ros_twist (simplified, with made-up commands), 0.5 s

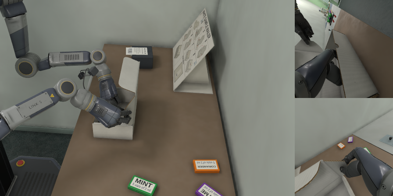R 581 -125 169, 54 59 -61, 69 -72 -9, 0, tips 14 38 124, 23 50 126, 6 54 125, -10 42 56, -22 41 52. L 507 62 19, 43 -3 -90, -3 100 -5, 59, tips 15 -10 124, 24 -84 125, 6 -83 125, -10 -40 66, -21 -39 59. Base. Camera 667 -942 895, -2 78 -62, 100 5 4

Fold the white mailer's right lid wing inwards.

right_twist: {linear: {x: -0.037, y: 0.048, z: 0.005}, angular: {x: -0.04, y: 0.02, z: -0.34}}
right_gripper: {position: 0.000}
right_thumb: {thumb_x: 0.000, thumb_y: 0.000, thumb_z: 0.000}
right_index: {index_x: 0.001, index_y: -0.002, index_z: -0.001}
right_middle: {middle_x: 0.001, middle_y: 0.003, middle_z: 0.002}
right_ring: {ring_x: 0.000, ring_y: 0.000, ring_z: 0.000}
right_little: {little_x: -0.001, little_y: 0.002, little_z: -0.002}
left_twist: {linear: {x: 0.000, y: 0.000, z: 0.000}, angular: {x: 0.00, y: 0.00, z: 0.00}}
left_gripper: {position: 0.062}
left_thumb: {thumb_x: -0.002, thumb_y: -0.001, thumb_z: 0.002}
left_index: {index_x: 0.000, index_y: 0.000, index_z: 0.000}
left_middle: {middle_x: 0.000, middle_y: 0.000, middle_z: 0.000}
left_ring: {ring_x: 0.000, ring_y: 0.000, ring_z: 0.000}
left_little: {little_x: 0.000, little_y: 0.000, little_z: 0.000}
cmd_vel: {linear: {x: 0.000, y: 0.000}, angular: {z: 0.000}}
